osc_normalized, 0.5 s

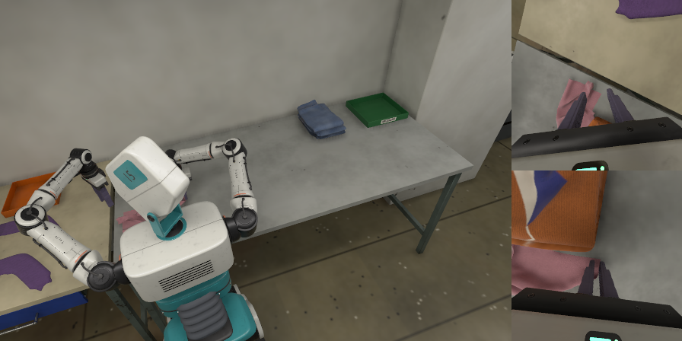R 504 -76 814, 4 0 -100, -11 -99 -1, 12. L 523 245 932, 0 0 -100, 88 48 0, 50. Base. Camera -654 -53 1936, 70 -25 -67, -40 -91 -8

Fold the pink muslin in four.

[-0.122, -0.225, 0.000, 0.000, 0.000, 0.000, 0.82, 0.000, 0.000, 0.000, 0.000, 0.000, 0.000, 0.22, 0.000, 0.000, 0.000]
